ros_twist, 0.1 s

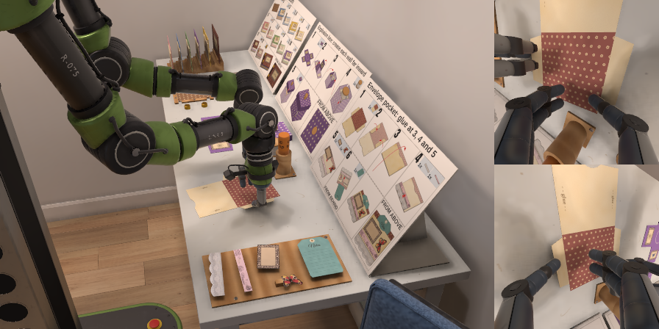R 465 42 820, -8 45 -89, -15 87 46, 42, tips 0 -33 147, 12 26 146, -12 26 146. L 500 144 809, 8 -46 -89, -15 87 -46, 35, tips 0 26 145, 12 -26 147, -12 -26 147. Base. Camera 258 -944 1609, 16 80 -57, 98 -21 -3

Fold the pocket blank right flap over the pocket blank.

right_twist: {linear: {x: -0.009, y: 0.040, z: 0.013}, angular: {x: 0.00, y: 0.00, z: 0.00}}
right_gripper: {position: 0.026}
right_thumb: {thumb_x: 0.000, thumb_y: 0.015, thumb_z: -0.008}
right_index: {index_x: 0.000, index_y: 0.000, index_z: 0.000}
right_middle: {middle_x: 0.000, middle_y: 0.000, middle_z: 0.000}
left_twist: {linear: {x: 0.000, y: 0.000, z: 0.000}, angular: {x: 0.00, y: 0.00, z: 0.00}}
left_gripper: {position: 0.045}
left_thumb: {thumb_x: 0.000, thumb_y: 0.000, thumb_z: 0.000}
left_index: {index_x: 0.000, index_y: 0.000, index_z: 0.000}
left_middle: {middle_x: 0.000, middle_y: 0.000, middle_z: 0.000}
cmd_vel: {linear: {x: 0.000, y: 0.000}, angular: {z: 0.00}}
